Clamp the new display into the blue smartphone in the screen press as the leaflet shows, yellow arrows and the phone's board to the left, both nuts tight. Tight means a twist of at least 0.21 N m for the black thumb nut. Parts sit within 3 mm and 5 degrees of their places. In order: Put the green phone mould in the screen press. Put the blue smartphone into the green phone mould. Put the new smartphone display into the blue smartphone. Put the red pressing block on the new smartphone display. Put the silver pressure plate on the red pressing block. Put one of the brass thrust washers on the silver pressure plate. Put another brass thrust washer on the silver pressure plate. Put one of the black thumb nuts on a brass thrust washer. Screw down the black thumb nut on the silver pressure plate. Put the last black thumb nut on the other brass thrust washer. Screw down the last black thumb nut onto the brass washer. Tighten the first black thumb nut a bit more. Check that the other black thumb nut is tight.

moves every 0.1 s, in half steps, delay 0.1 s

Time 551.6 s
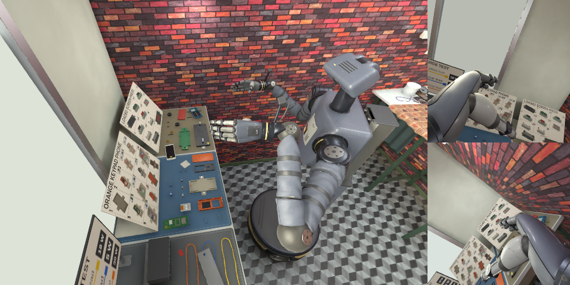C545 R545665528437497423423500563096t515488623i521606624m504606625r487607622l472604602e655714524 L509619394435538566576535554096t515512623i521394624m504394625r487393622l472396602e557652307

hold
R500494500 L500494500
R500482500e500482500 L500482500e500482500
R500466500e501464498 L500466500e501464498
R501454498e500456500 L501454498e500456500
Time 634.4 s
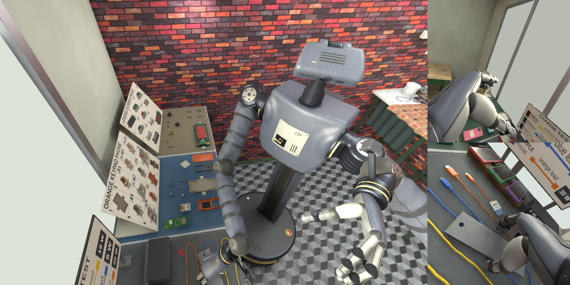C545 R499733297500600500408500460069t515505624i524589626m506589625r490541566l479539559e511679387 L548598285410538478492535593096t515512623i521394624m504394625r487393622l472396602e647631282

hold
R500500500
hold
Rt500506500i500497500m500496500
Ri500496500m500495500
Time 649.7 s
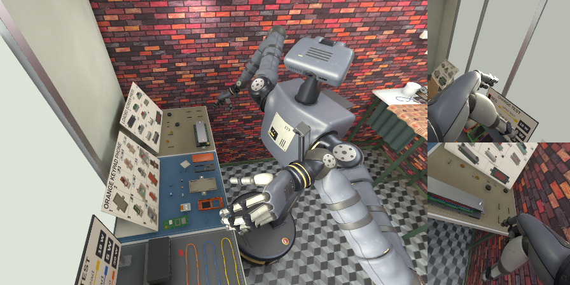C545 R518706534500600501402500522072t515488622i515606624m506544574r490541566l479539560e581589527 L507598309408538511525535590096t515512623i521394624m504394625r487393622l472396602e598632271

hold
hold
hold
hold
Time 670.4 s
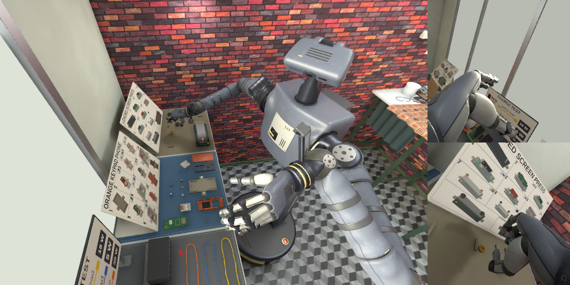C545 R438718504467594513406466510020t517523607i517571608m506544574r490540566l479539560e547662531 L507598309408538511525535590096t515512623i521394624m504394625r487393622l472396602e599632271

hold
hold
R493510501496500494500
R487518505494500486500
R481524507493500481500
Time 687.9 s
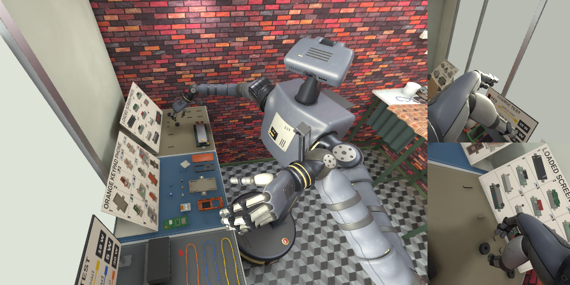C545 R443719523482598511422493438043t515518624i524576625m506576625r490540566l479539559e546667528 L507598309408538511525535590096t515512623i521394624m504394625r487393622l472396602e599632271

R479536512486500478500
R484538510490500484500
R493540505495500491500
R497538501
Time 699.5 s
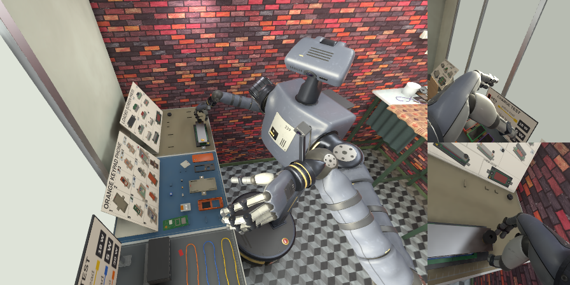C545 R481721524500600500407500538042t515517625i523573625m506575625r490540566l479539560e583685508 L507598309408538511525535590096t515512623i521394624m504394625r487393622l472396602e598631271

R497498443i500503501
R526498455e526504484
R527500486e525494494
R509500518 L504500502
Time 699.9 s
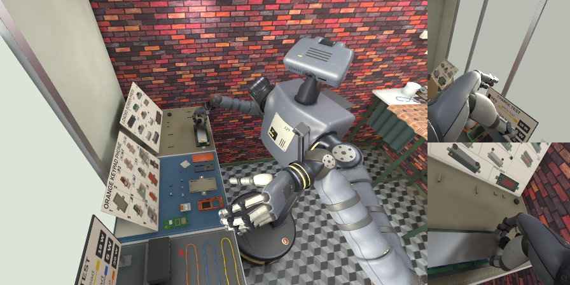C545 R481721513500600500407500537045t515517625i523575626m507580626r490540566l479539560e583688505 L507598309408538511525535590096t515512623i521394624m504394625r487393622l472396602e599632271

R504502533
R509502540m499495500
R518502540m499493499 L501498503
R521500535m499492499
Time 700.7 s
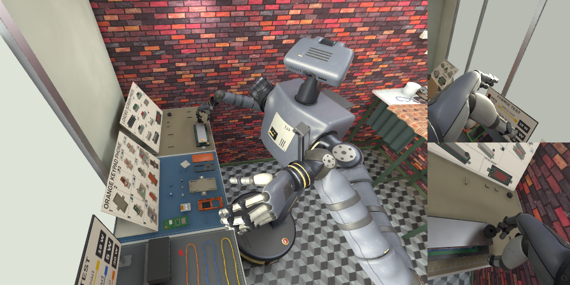C545 R485721525500600500407500538043t515517625i523577625m506573625r490540566l479539560e586684508 L507598309408538511525535590096t515512623i521394624m504394625r487393622l472396602e598632271

R452500470i500495499
R464500445i501500500
R495498442i501503501
R524498454
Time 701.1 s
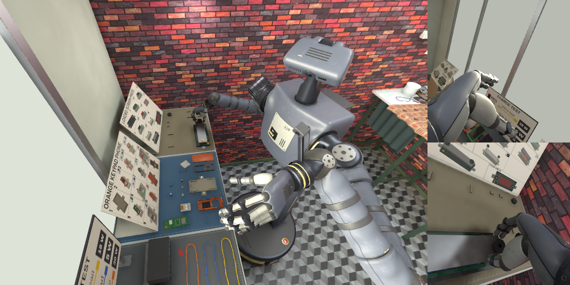C545 R478721516500600500407500538042t515517625i524574625m506575626r490540566l479539560e580688507 L507598309408538511525535590096t515512623i521394624m504394625r487393622l472396602e599632271

R527500486
R511500519m500499499
R505502536
R509502540
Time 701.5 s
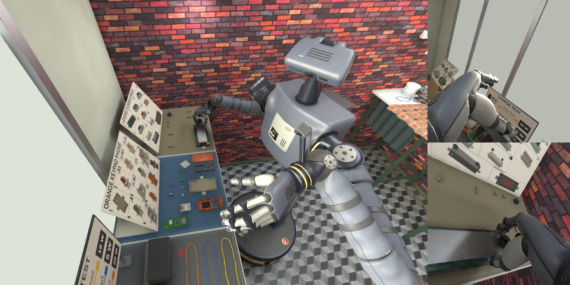C545 R481721515500600500407500537045t515517625i524575626m508580626r490540566l479539560e583687506 L507598308408538511525535590096t515512623i521394624m504394625r487393622l472396602e599632271

R517502539m498493498 L502498505
R521500535m498492498
R525500530i498497499m499493498
R525500527i498493499m500498500
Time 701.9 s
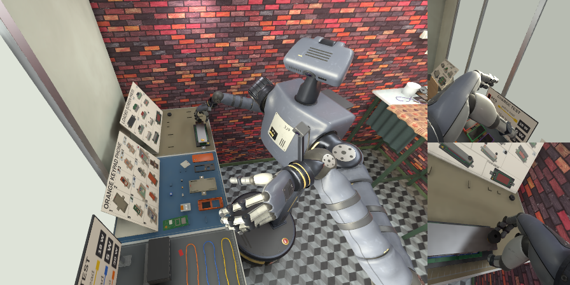C545 R483721522500600500407500537046t515517625i526583626m506574624r490540566l479539560e585685507 L507598309408538510525535590096t515512623i521394624m504394625r487393622l472396602e598632271

R498502517i498490499m501502501
R464500500i499491499 L503500499
R452500470i499494499
R464500445i500499500 L496500498
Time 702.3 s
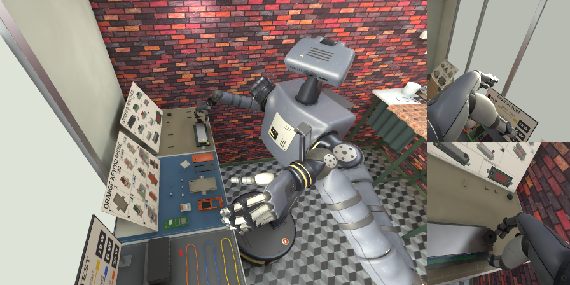C545 R481721524500600500407500538042t515517625i523573625m506575625r490540566l479539560e584684509 L508598309408538511525535590096t515512623i521394624m504394625r487393622l472396602e599632271

R495498442i501503501
R524498454
R527500486
R511500519i500501500
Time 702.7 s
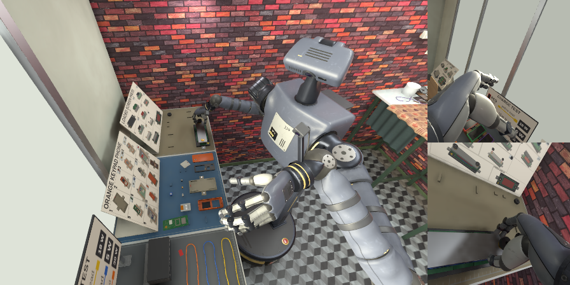C545 R481721513500600500407500537044t515517625i524575626m507578626r490540566l479539560e583688505 L507598309408538511525535590096t515512623i521394624m504394625r487393622l472396602e599631271

R505502536
R509502540
R517502539m497494499
R521500535m498492499 L505498503
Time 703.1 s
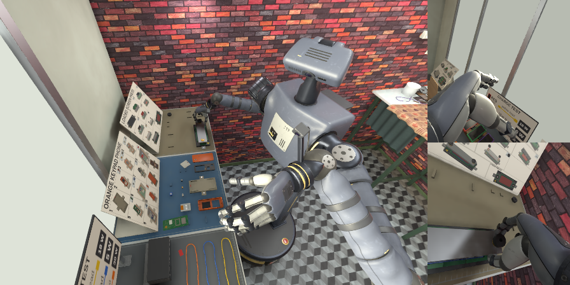C545 R481722519500600500407500537046t515517625i524577626m507581626r490540566l479539560e584686507 L507598309408538511525535590096t515512623i521394624m504394625r487393622l472396602e599631271

R527500531m499493499e522482509
R525502526i498492500m500498500
R492502503i498490499m500502500
R453500477i499490499
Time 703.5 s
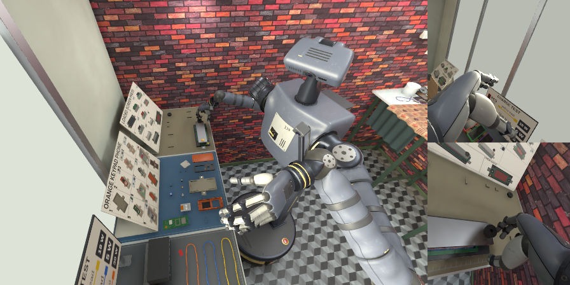C545 R486722525500600500407500538045t515517625i524580626m506573625r490540566l479539560e588683508 L507598309408538511525535590096t515512623i521394624m504394625r487393622l472396602e598632271

R454498476i500493499
R477498487m501501500 L497502496
Ri500501500
Ri501504500
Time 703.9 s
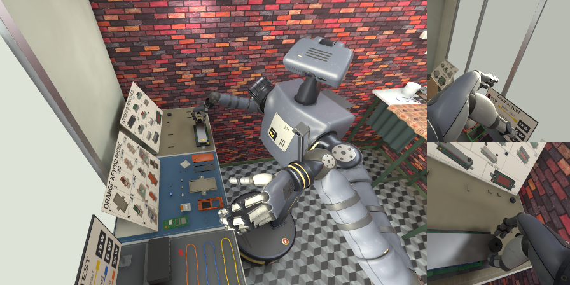C545 R478722521501600500407500538041t515517625i523572625m506576625r490540566l479539560e580685509 L507598309408538511525535590096t515512623i521394624m504394625r487393622l472396602e598632271

hold
hold
R499502502
R498504499
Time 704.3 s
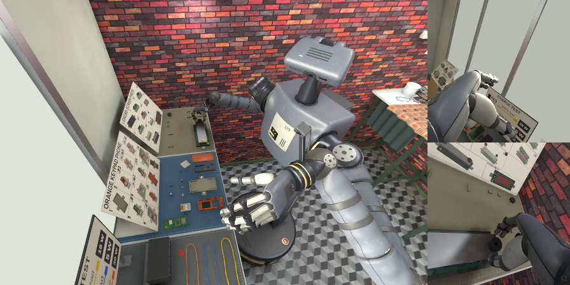C545 R478722521500600500407500538043t515517625i524576625m507576625r490540566l479539560e580685509 L507598309408538511525535590096t515512623i521394624m504394625r487393622l472396602e599632271

R500502500
hold
hold
hold
R493500483
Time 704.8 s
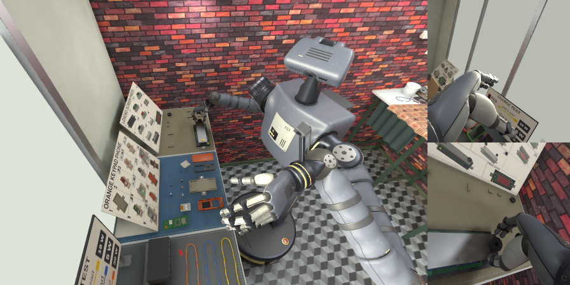C545 R478722521500600500407500538043t515517625i524576625m507576625r490540566l479539560e580686509 L507598309408538511525535590096t515512623i521394624m504394625r487393622l472396602e599632271

R491500469
R508500460
R527498462
R522498491
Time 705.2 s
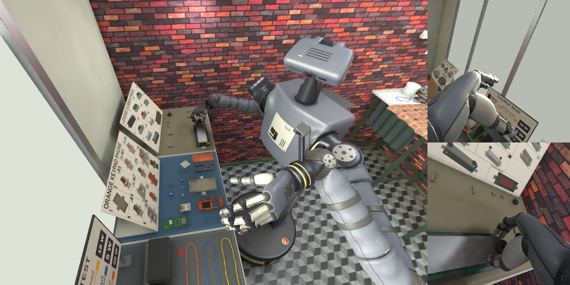C545 R478722515500600500407500538043t515517625i524576625m507576625r490540566l479539560e580687507 L507598309408538511525535590096t515512623i521394624m504394625r487393622l472396602e599632271

R508500520
R505502536
R511502541m498496500
R517502539m497494499 L500498504
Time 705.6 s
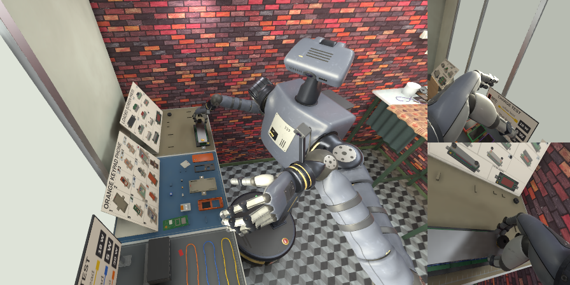C545 R481722517500600500407500537046t515517625i524576625m508581626r490540566l479539560e584685507 L507598308408538511525535590096t515512623i521394624m504394625r487393622l472396602e599632271

R520500532m498492499
R526500528
R524502525i498493500m501500500
R493502514i498490500m501502500
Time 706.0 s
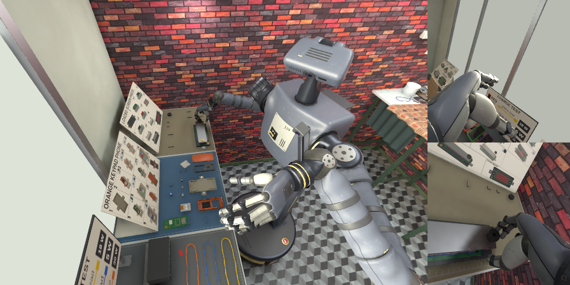C545 R484722523500600500407500537046t515517625i525583625m506573625r490540566l479539560e587684508 L507598309408538511525535590096t515512623i521394624m504394625r487393622l472396602e598632271

R461500499i498490500 L503500499
R453500468
R467500444i500501500
R497498441i501503500
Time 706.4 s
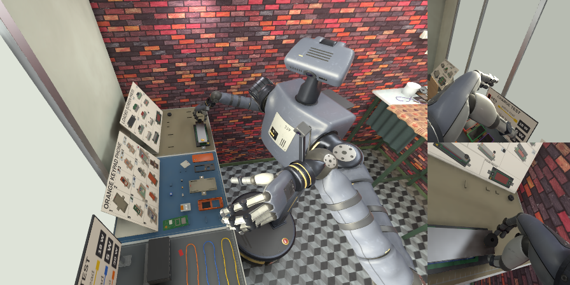C545 R479722522500600500407500538041t515517625i523572625m506575625r490540566l479539560e581685509 L507598309408538511525535590096t515512623i521394624m504394625r487393622l472396602e599632271

R526498455i501503500
R525500490
R509500522i500501500
R505502536
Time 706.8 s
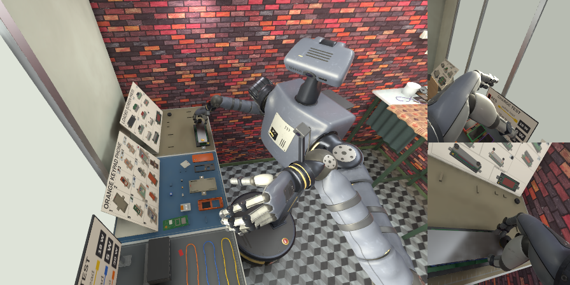C545 R481722514500600500407500537044t515517625i524575625m508578625r490540566l479539560e583687506 L508598308408538511525535590096t515512623i521394624m504394625r487393622l472396602e599632271

R509502540
R517502539m498494500 L502498505
R521500535m498493499
R525500530m498494499
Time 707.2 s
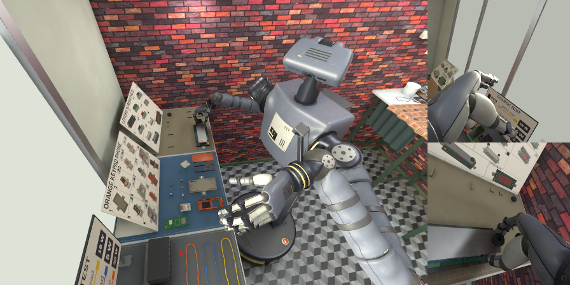C545 R482722520500600500407500537046t515517625i524579626m507579626r490540566l479539560e584685508 L507598309408538511525535590096t515512623i521394624m504394625r487393622l472396602e598632271

R524502525i499493500m500499500
R493502514i499491499m501502500e492492512
R461500499i499491499 L503500499
R453500468
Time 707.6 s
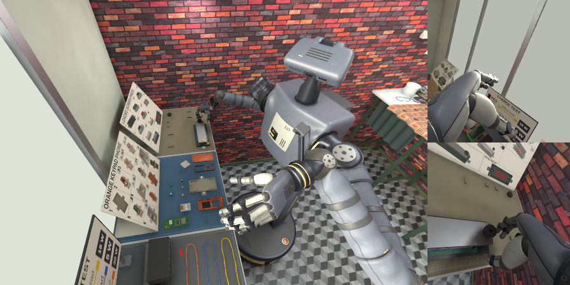C545 R483722525500600500407500538043t515517625i524575625m506575625r490540566l479539560e583683510 L507598309408538511525535590096t515512623i521394624m504394625r487393622l472396602e599631271

R467500444i500501500
R499498442i500503500
R526498455
R525500490
